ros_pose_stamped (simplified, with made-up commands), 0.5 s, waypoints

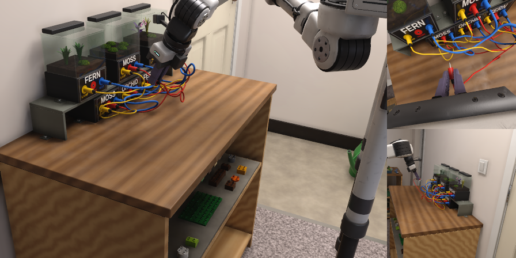R 682 107 152, 49 -10 -87, -19 -98 1, 12. Camera 166 1032 525, 35 -83 -44, -91 -42 5
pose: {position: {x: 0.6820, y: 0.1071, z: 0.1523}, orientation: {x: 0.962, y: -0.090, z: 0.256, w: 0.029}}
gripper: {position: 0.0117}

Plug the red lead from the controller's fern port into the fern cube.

pose: {position: {x: 0.7610, y: 0.1546, z: 0.1323}, orientation: {x: 0.966, y: -0.001, z: 0.259, w: 0.005}}
gripper: {position: 0.0000}
